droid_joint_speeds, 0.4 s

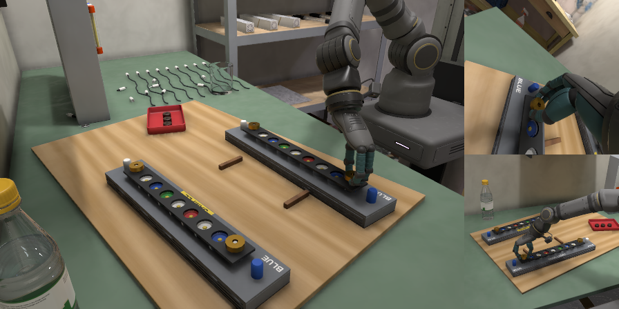R joints 19 38 51 98 -2 31 -49, 480 254 70, 0 -1 -100, 34 94 -1, 21, tips 11 21 104, 18 55 105, 3 55 105. Torso joints 461. Base. Camera 911 654 411, -38 -80 -47, -90 44 -3

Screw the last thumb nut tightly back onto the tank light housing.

[-1.15, -0.54, -1.21, 0.31, -0.21, -0.48, 1.66, 0.92, 0.000, 0.000, 0.000, 0.000, 0.000, 0.000, 0.002, -0.002, 0.001, 0.000, 0.000, 0.000, 0.000]
